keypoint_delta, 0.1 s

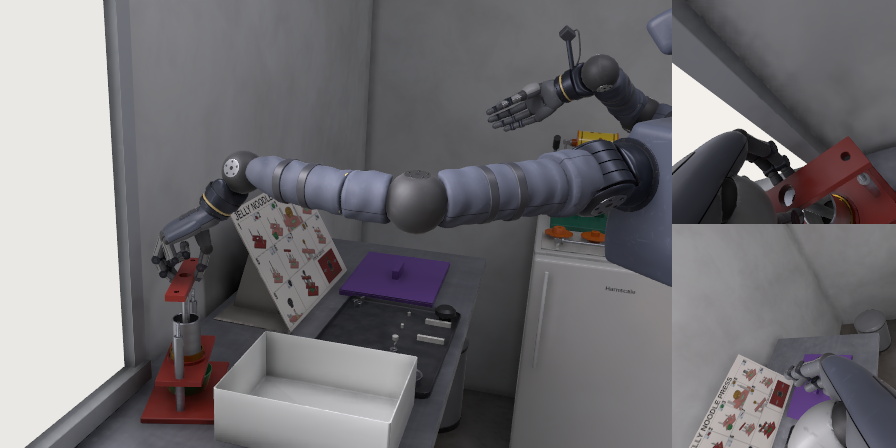R 357 207 1540, -92 38 -6, 6 30 95, 96, tips 15 -12 123, 21 106 124, 4 106 125, -13 107 122, -28 104 102. L -252 470 1179, -1 100 1, 100 1 1, 28, tips 15 -26 124, 24 -69 125, 6 -69 125, -10 -42 56, -22 -42 51. Base. Camera 711, 1 30 95, 100 -4 0

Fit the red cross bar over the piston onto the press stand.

R500500500t500500500 L500505501484501498514501498t504466486i498517495m499518493r500501501l501501500 B500500500
